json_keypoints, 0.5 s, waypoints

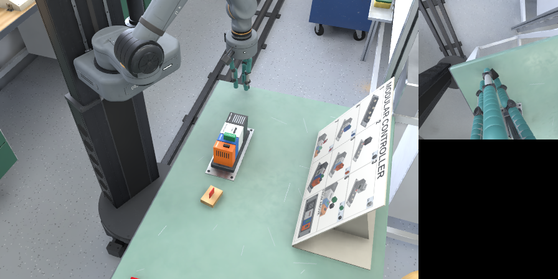R 280 327 42, 2 4 -100, 61 79 4, 28. Camera 981 -504 934, -49 47 -74, 71 71 -3
{"arm": {"points": [277.8, 322.5, 161.7, 265.3, 308.5, 40.8, 294.7, 346.1, 42.8]}}

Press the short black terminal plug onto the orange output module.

{"arm": {"points": [338.3, 223.5, 242.0, 314.7, 255.5, 128.3, 332.9, 263.8, 128.6]}}
